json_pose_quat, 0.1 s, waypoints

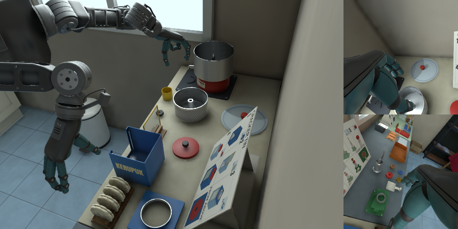R 629 29 395, 5 11 -99, 35 -93 -8, 96, tips 15 -12 123, 21 106 124, 4 106 125, -13 107 122. L 349 543 362, 13 3 -99, -26 -96 -6, 65, tips 15 -6 125, 24 -85 126, 6 -88 125, -10 -40 66. Camera 1111 -12 920, -62 41 -67, 60 79 -7
{"right": {"position": [0.629, 0.029, 0.395], "rotation": [0.049, -0.983, -0.175, -0.035], "gripper": 0.096, "thumb": [0.015, -0.012, 0.123], "index": [0.021, 0.106, 0.124], "middle": [0.004, 0.106, 0.125], "ring": [-0.013, 0.107, 0.122]}, "left": {"position": [0.349, 0.543, 0.362], "rotation": [0.024, -0.989, 0.132, -0.061], "gripper": 0.065, "thumb": [0.015, -0.006, 0.125], "index": [0.024, -0.085, 0.126], "middle": [0.006, -0.088, 0.125], "ring": [-0.010, -0.040, 0.066]}}

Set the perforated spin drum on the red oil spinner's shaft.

{"right": {"rotation": [0.050, -0.982, -0.176, -0.035]}, "left": {"position": [0.356, 0.565, 0.299], "rotation": [0.014, -0.999, 0.020, -0.047], "gripper": 0.046, "thumb": [0.015, -0.016, 0.125], "index": [0.024, -0.077, 0.126], "middle": [0.006, -0.079, 0.125], "ring": [-0.010, -0.039, 0.067]}}
